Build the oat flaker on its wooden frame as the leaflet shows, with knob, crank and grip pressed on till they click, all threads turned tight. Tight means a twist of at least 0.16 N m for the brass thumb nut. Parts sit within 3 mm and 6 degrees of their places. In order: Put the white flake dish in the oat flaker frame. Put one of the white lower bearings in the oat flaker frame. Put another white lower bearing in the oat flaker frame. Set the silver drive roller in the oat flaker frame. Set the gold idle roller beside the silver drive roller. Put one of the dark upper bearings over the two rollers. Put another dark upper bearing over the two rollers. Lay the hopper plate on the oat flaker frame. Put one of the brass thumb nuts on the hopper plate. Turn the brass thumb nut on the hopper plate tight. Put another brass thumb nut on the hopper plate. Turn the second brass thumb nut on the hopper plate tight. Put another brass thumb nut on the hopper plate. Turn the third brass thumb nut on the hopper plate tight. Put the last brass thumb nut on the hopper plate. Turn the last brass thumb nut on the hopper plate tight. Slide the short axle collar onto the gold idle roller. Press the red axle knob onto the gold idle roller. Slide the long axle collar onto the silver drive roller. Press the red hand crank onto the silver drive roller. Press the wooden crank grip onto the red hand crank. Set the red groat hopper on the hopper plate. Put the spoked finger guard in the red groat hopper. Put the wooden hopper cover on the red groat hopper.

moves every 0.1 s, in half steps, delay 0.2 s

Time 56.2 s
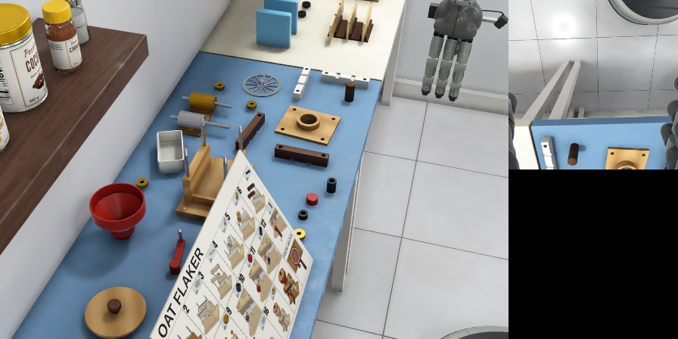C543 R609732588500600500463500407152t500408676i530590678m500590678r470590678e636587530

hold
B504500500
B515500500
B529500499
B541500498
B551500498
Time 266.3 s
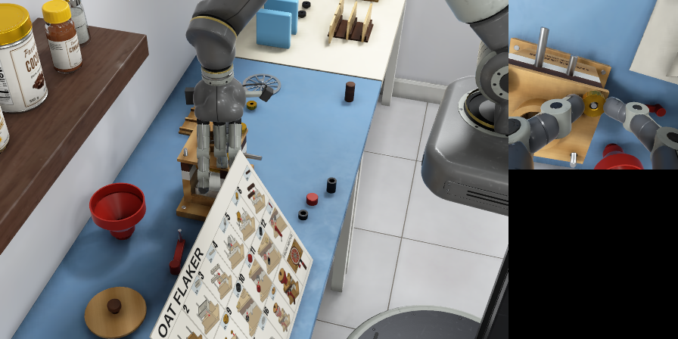C543 R482734517503600493496493400018t500479675i530612667m500520677r470610669e548594516

Ri500492505m500464482
Ri500492505
R500496500i500492504r500503498
hold
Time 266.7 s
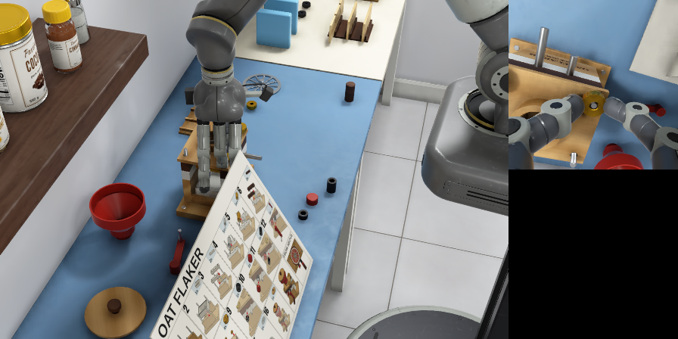C543 R482734517503600493496493400018t500479675i530602673m500520677r470604673e548594516

hold
Ri500510495r500506496
Ri500514492
Ri500514492
Ri500514491r500506496
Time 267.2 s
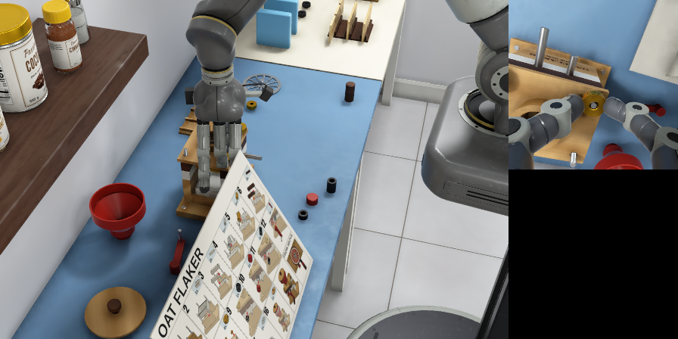C543 R482734517503600493496493400019t500479675i530602673m500520677r470605672e548594516

Ri500513490
Ri500510491r500505496
Ri500509492r500505496
Rr500505496
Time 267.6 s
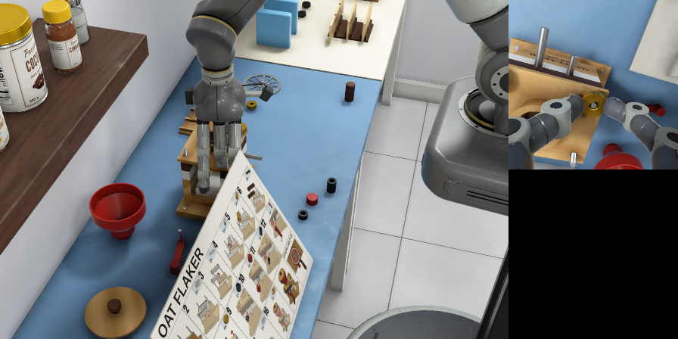C543 R482734517503600493496493400019t500479675i530619662m500520677r470611669e548594516

hold
hold
R502496499506538501500
R502496499511578502500
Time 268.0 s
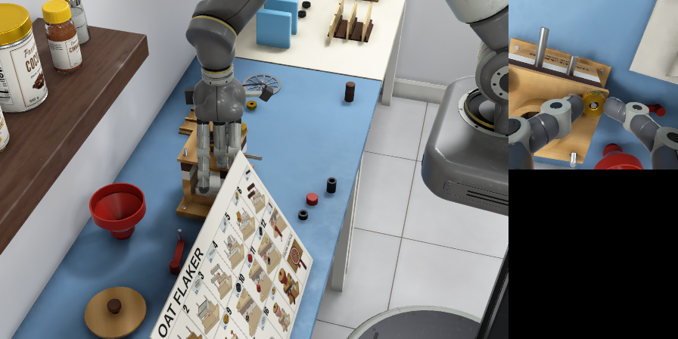C543 R482734517503600493496493400019t500479675i530627655m500520677r470611668e548594516

R502498499511596502500
R502498499506604501500
R500496500501610502500e498496452
R500498500500612500500
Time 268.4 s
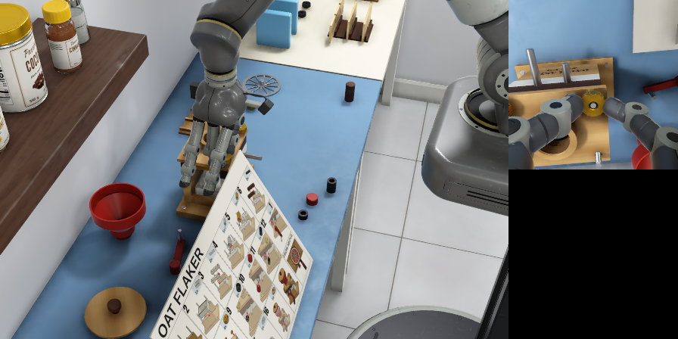C543 R482734517499600498441498419019t500478675i530627655m500520677r470611668e548592507

R500498500502612499500
R500498500502612499500
R500498500500612500500
R498498501500612500500
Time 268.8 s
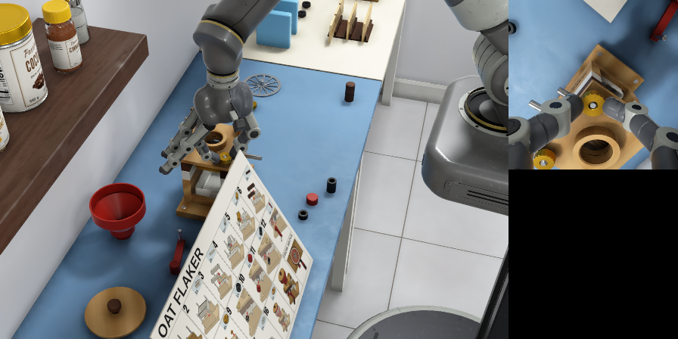C543 R482734517498600500400498492018t500478675i530627655m500519677r470611668e547592496

R498498501500612500500
R498498501500612500500e492516446
R498498501500614500500
R498498501502612499500
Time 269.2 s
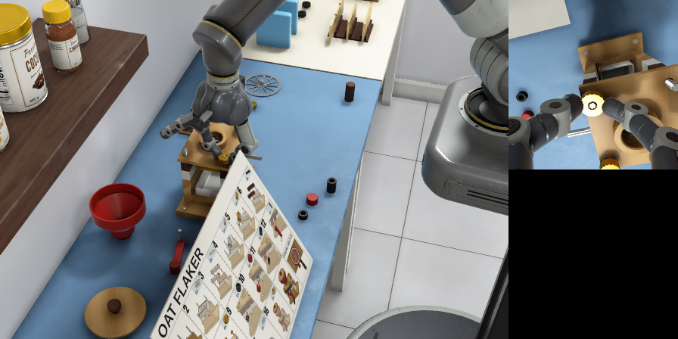C543 R482734517498600501430498571018t500477676i530627655m500519677r470611668e545595486

R497498502500612500500
R497498502500612500500
R497498502500612500500
R497498502500612500500
